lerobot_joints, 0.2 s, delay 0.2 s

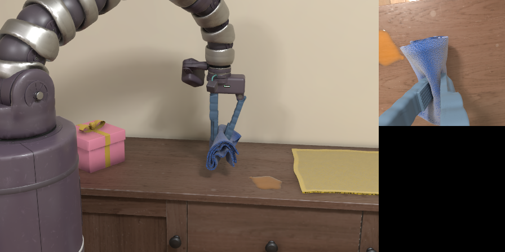R joints -13 22 2 13 -1 20 -38, 663 116 900, -1 1 -100, -74 68 1, 14. Torso joints 275. Camera -428 -1173 1506, 58 75 -32, 79 -61 0
{"j1.pos": -13.1, "j2.pos": 22.4, "j3.pos": 2.4, "j4.pos": 13.1, "j5.pos": -1.5, "j6.pos": 20.2, "j7.pos": -38.0, "grip.pos": 12, "t1.pos": 274.6}

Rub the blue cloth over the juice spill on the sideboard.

{"j1.pos": -8.1, "j2.pos": 23.9, "j3.pos": 4.2, "j4.pos": 11.0, "j5.pos": -2.7, "j6.pos": 21.4, "j7.pos": -49.6, "grip.pos": 0, "t1.pos": 274.5}
